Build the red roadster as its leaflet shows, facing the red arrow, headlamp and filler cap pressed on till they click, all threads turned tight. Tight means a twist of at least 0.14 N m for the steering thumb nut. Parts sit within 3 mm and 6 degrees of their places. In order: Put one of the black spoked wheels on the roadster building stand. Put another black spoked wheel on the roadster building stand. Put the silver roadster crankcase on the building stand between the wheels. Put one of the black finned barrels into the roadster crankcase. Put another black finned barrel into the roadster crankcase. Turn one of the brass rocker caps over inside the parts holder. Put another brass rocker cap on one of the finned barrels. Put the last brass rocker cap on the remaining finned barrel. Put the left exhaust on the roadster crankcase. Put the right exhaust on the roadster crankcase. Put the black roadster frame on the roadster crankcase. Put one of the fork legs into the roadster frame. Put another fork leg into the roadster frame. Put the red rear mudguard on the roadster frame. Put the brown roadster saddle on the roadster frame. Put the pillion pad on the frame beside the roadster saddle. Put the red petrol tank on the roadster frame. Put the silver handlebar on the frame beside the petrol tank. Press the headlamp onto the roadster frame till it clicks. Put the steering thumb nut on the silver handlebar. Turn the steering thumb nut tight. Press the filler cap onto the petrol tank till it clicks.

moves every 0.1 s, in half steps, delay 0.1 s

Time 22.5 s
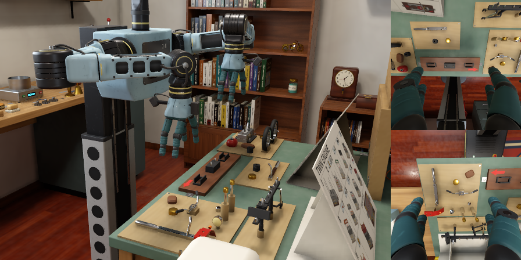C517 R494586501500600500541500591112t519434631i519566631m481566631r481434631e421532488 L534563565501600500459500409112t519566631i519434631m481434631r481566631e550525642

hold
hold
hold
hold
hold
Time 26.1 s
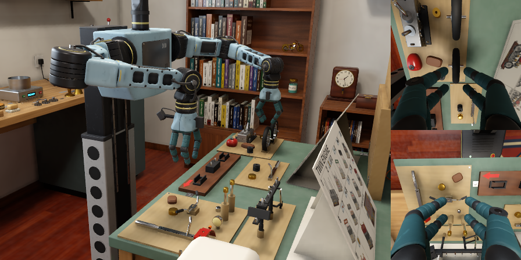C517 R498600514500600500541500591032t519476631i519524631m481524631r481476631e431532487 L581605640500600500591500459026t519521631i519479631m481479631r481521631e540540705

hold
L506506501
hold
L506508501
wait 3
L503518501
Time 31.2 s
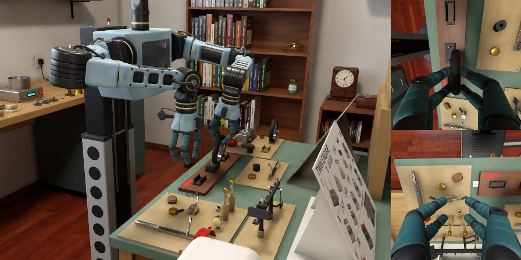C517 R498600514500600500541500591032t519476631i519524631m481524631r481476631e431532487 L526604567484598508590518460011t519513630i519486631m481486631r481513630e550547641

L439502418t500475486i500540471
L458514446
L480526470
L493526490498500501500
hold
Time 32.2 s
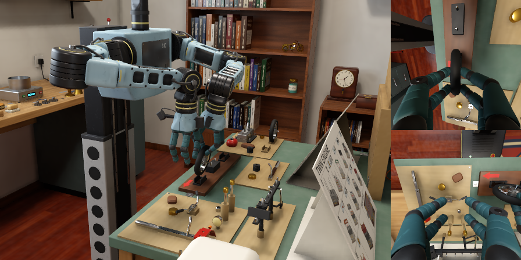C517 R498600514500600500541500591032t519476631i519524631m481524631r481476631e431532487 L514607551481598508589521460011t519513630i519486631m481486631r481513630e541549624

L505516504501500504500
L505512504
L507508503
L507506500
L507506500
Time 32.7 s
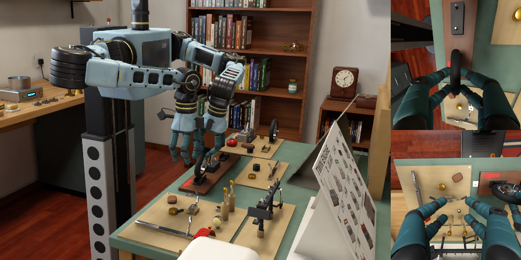C517 R498600514500600500541500591032t519476631i519524631m481524631r481476631e431532487 L514609551479597508589523460011t519513630i519486631m481486631r481513630e540550625

hold
L504506502498500497500
L499506506495500493500
L491508508494500487500
L485512510492500481500
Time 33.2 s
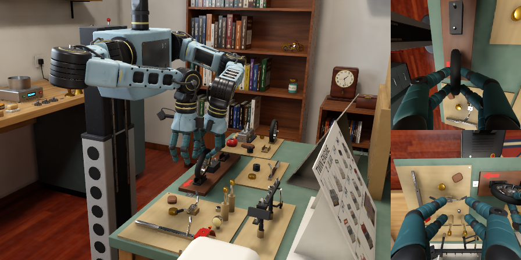C517 R498600514500600500541500591032t519476631i519524631m481524631r481476631e431532487 L514610551481598507589521460011t519513630i519486631m481486630r481513630e540551625

L482514512490500478500
L480518514489500476500
L484516511491500480500
L485518510493500483500
L492514506
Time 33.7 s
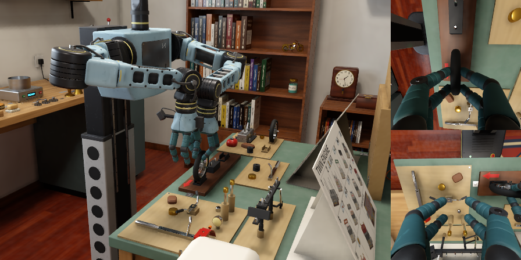C517 R498600514500600500541500591032t519476631i519524631m481524631r481476631e431532487 L511613553495600501591505459011t519513630i519486631m481486630r481513630e542550626

hold
L501506504
hold
hold
hold
L504504502500502500500t500481491i500532480m500531481r500470482
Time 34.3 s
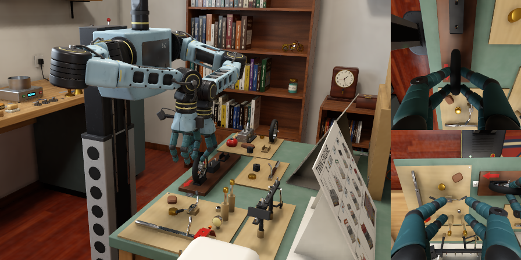C517 R498600514500600500541500591032t519476631i519524631m481524631r481476631e431532487 L510614553498600500591501459011t519513630i519486631m481486630r481513630e542549626

Lt500493497i500512495m500512495r500489495
Lt500501500i500499500m500499500r500501500
Lt500503500i500497500m500497500r500503500
Lt500505500i500495500m500495500r500505500
L502500503t500507500i500494500m500494500r500507500
L502486503
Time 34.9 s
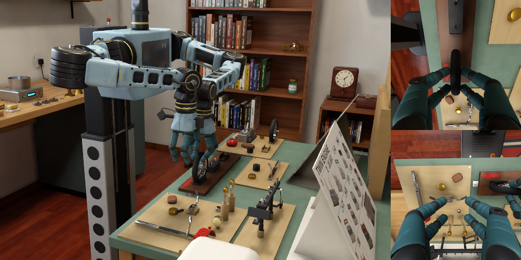C517 R498600514500600500541500591032t519476631i519524631m481524631r481476631e431532487 L510614553499600500591501458018t519516630i519482631m481483631r481517631e542549626

L502468503i500497500r500503500
L510460510i500499500
L516460520t500500501
L536474545501498502500
L553484570
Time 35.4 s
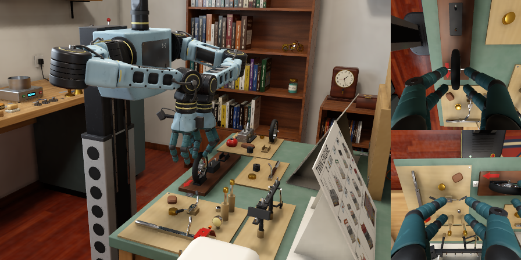C517 R498600514500600500541500591032t519476631i519524631m481524631r481476631e431532487 L510609554499600500591501458028t519522630i519478631m481478631r481522631e543547627

L571494592
L579498608500500500500
L585500616
L586500618
L589500618
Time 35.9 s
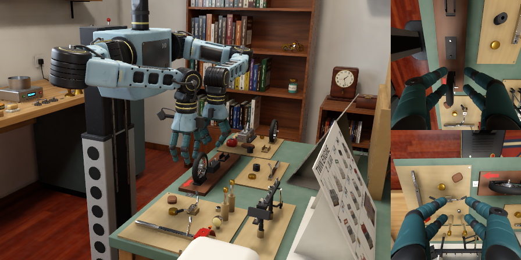C517 R498600515500600500541500591032t519476631i519524631m481524631r481476631e431532487 L523606571499600499591501459028t519522631i519478631m481478631r481522631e551545646

L589500618
L589500618
L589500618
L589500618
L589500618
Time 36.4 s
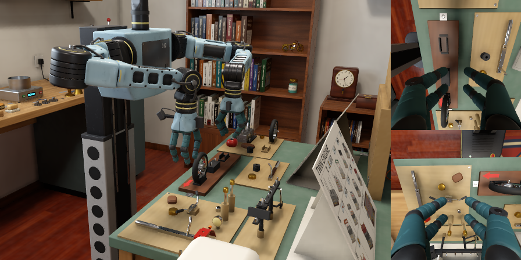C517 R498600514500600500541500591032t519476631i519524631m481524631r481476631e431532487 L538605591499600499591501459028t519522631i519478631m481478631r481522631e553543672

L589498618502500499500
L589498618
L589500618
L589500618
L589500618
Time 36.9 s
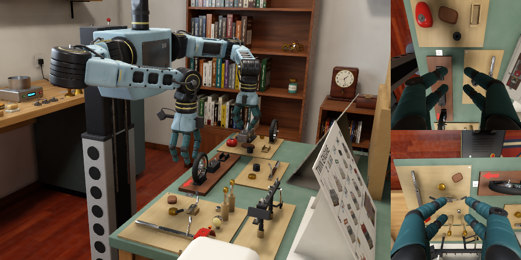C517 R498600514500600500541500591032t519476631i519524631m481524631r481476631e431532487 L554604614499600499591501459028t519522631i519478631m481478631r481522631e546541694

L589500618e466482553
L589500618
L588500617502500499500
L586500618
L588498617
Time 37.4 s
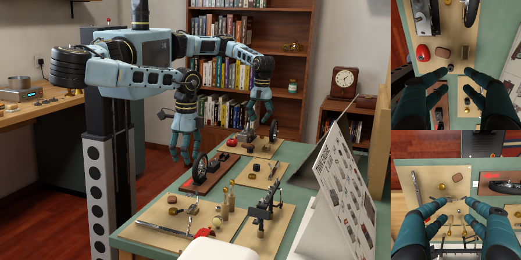C517 R498600514500600500541500591032t519476631i519524631m481524631r481476631e431532487 L573603639499600499591501458028t519522631i519478631m481478631r481522631e538538708

L588500617
L585500614
L575502601
L562504583
L544516557
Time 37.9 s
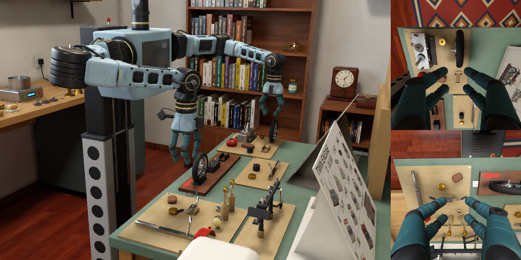C517 R498600515500600500541500591032t519476631i519524631m481524631r481476631e431532487 L589602661499600499591501459028t519522631i519478631m481478631r481522631e533538712

L527526532
L515526514
hold
hold
hold
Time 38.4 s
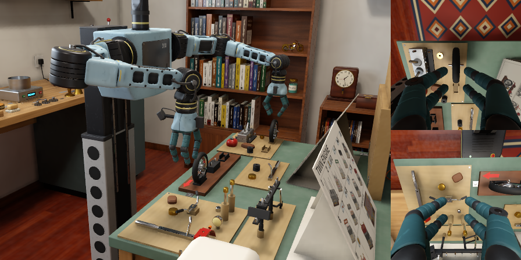C517 R498600514500600500541500591032t519476631i519524631m481524631r481476631e431532487 L594605669499600499591500459028t519522631i519478631m481478631r481522631e533538712

L504506502
hold
L504508502t500499500i500501500m500501500
L503520501499498498500r500499500
L502536499
L502548499
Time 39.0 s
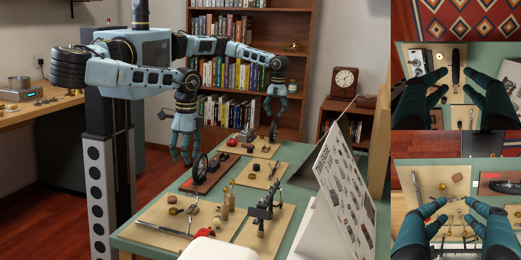C517 R498600514500600500541500591032t519476631i519524631m481524631r481476631e431532487 L594606669500600500591500459027t519521631i519478631m481478631r481522631e533539712

L504552499
L503548501
L503538501
L503526501
hold
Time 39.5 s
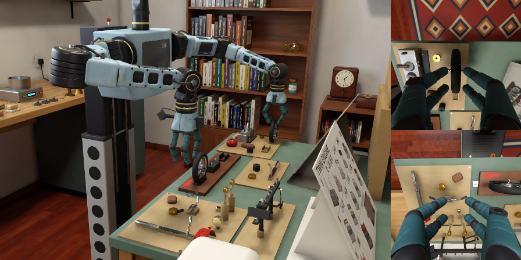C517 R498600514500600500541500591032t519476631i519524631m481524631r481476631e431532487 L594615668500600499591499459026t519521631i519479631m481479631r481521631e534541711

hold
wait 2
Lt500494500i500505500m500504500r500496500
hold
Lt500494499i500505500m500504500r500496500
Lt500494499i500505500m500504500r500496500
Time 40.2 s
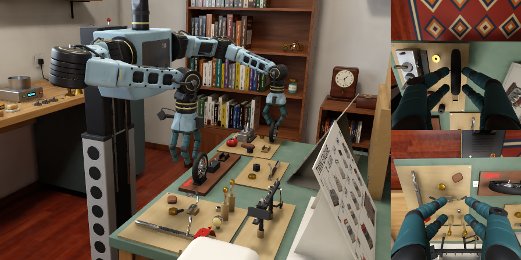C517 R498600514500600500541500591032t519476631i519524631m481524631r481476631e431532487 L594616668500600499591499459019t519517631i519482631m481481631r481519631e534541711

Lt500499500i500505500m500504500r500496500
Li500500499m500504500r500496500
Lt500498500i500503499m500501500r500499500
Lt500487494i500518492m500516493r500484493
Lt500477488i500533482m500531482r500469482
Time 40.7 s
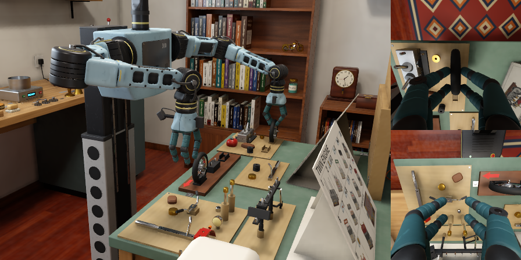C517 R498600514500600500541500591032t519476631i519524631m481524631r481476631e431532487 L594616668500600499591499459016t519515632i519483631m481484631r481516631e534541711

Lt500472483i500541472m500539473r500461473
L504496502
L504480502
L502466499
L499456496t500474485r500464475
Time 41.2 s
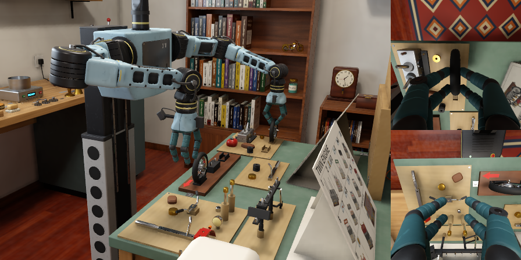C517 R498600514500600500541500591032t519476631i519524631m481524631r481476631e431532487 L594614669500600499591499459011t519512630i519485631m481486630r481513630e534541711

L488460482501500502500
L471472464502500503500
L448486439505500507500e508488494
L430492417504500509500
L416496403504500509500
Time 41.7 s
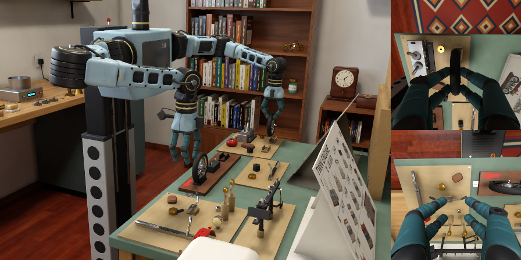C517 R498600515500600500541500591032t519476631i519524631m481524631r481476631e431532487 L589607662499600501591501459011t519512630i519485631m481486630r481513630e533539712

L409496395502500511500
L406496395504500512500
L405496393504500512500
L406496392504500512500
L405496390504500512500
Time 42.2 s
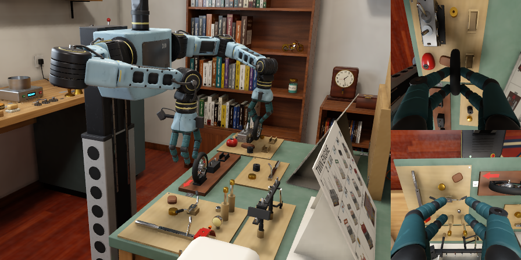C517 R498600514500600500541500591032t519476631i519524631m481524631r481476631e431532487 L570606642493600504591508460011t519512630i519485631m481486630r481513630e537539708

L405496390504500512500
L403496392504500512500e554504409
L403496392504500512500
L406496395502500511500
L413498402502500511500
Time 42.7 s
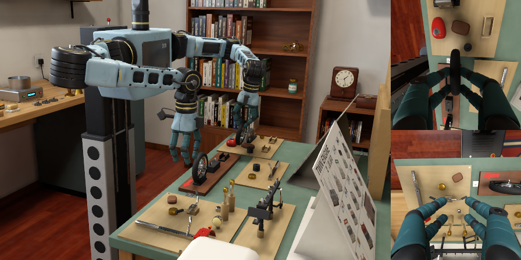C517 R498600514500600500541500591032t519476631i519524631m481524631r481476631e431532487 L551604620486599507590515460011t519512630i519485631m481486630r481513630e546540695

L426500417501500509500
L446510440500500507500
L468524464
L486528483
L495522493
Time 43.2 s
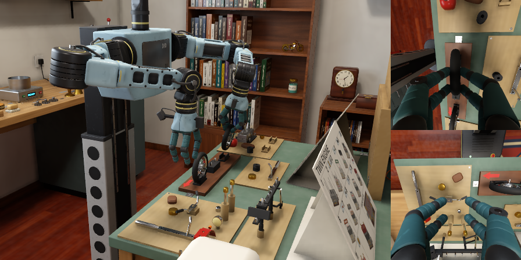C517 R498600514500600500541500591032t519476631i519524631m481524631r481476631e431532487 L539606606482598508590520460011t519512630i519485631m481486630r481513630e551543681

hold
L503506501
hold
hold
L504506502501502504500
L506510501502502506500
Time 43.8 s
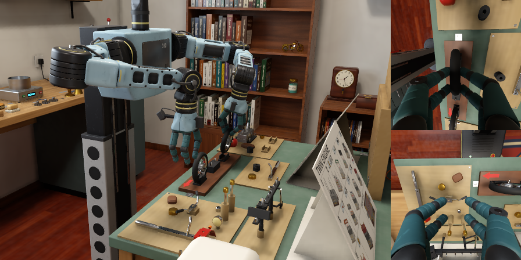C517 R498600514500600500541500591032t519476631i519524631m481524631r481476631e431532487 L538608606482598508590520460011t519512630i519485631m481486630r481513630e551544680

L504512499
L506510498
L506508498
L507506500
L507506500
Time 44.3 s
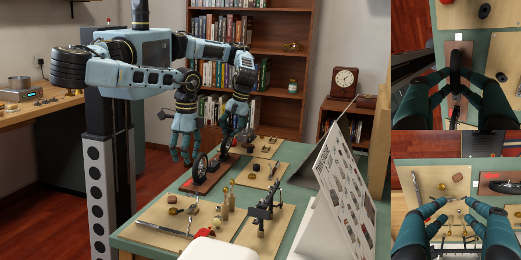C517 R498600514500600500541500591032t519476631i519524631m481524631r481476631e431532487 L539609605479597509589523460011t519512630i519485631m481486630r481513630e552545679

L507506500
L504506502499500498500
L499508503497500495500
L492510506494500487500
L485512510491500480500
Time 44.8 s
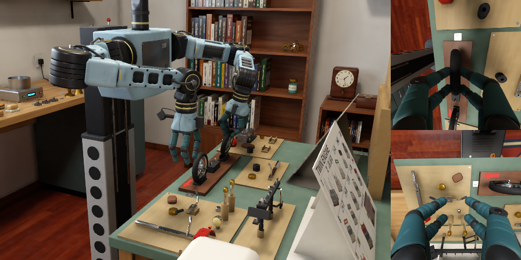C517 R498600514500600500541500591032t519476631i519524631m481524631r481476631e431532487 L539610605480598508589521459011t519512630i519485631m481486630r481513630e552545679

L482516512489500476500
L480518514489500476500
L484518511491500480500
L487518509493500486500
L492514506496500491500
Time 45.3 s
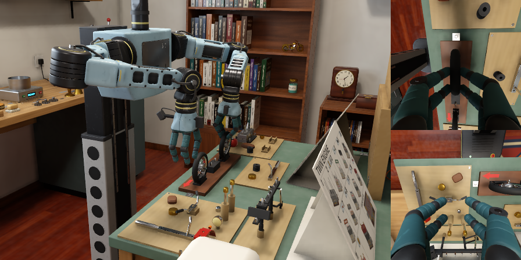C517 R498600515500600500541500591032t519476631i519524631m481524631r481476631e431532487 L535612607495600502591505458011t519512630i519485631m481486630r481513630e550545683

L497510502
hold
Lt500475486m500539473
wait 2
L504504502500502500500t500486494i500523489m500522489r500479490
Lt500499500i500499500m500499500r500499500
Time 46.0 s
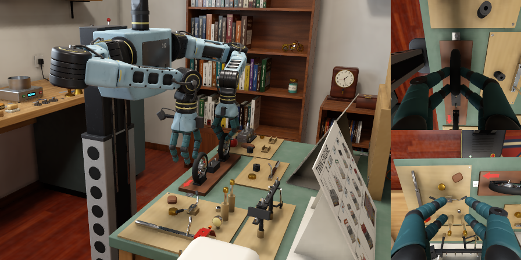C517 R498600514500600500541500591032t519476631i519524631m481524631r481476631e431532487 L534614607498600501591502458011t519512630i519485631m481486630r481513630e550546684

Lt500502500i500498500m500498500r500502500
Lt500504500i500496500m500496500r500504500
Lt500511500i500491500m500491500r500511500
L504500502t500524500i500478499m500478500r500523500
L504484502t500519500i500483500m500483500r500519500
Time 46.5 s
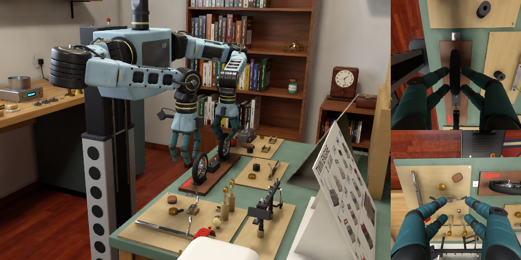C517 R498600514500600500541500591032t519476631i519524631m481524631r481476631e431532487 L534614607498600501591502458026t519520631i519478631m481479631r481520631e550546684

L502468503i500489500r500512500e509480482
L505462511t500503500i500497500
L513466525
L526484552500498500500
L538500580
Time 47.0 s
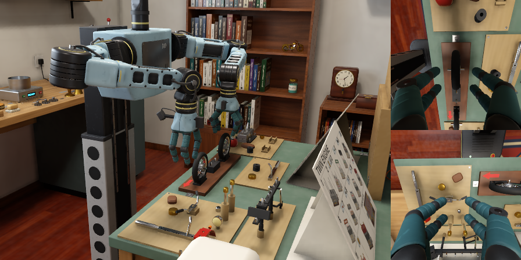C517 R498600514500600500541500591032t519476631i519524631m481524631r481476631e431532487 L535608609499600500590501457056t519536631i519464631m481464631r481535631e550543686

L549514607
L553520623
L557522633
L559524634
R503502501 L560524636
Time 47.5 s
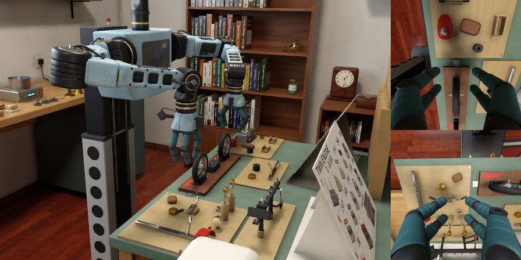C517 R498600515500600500541500591032t519476631i519524631m481524631r481476631e431532487 L544610631499600500591501458056t519536631i519464631m481464631r481535631e539541705

L560524636
L561524638502498499500
L558524637
L558524637
L557522633
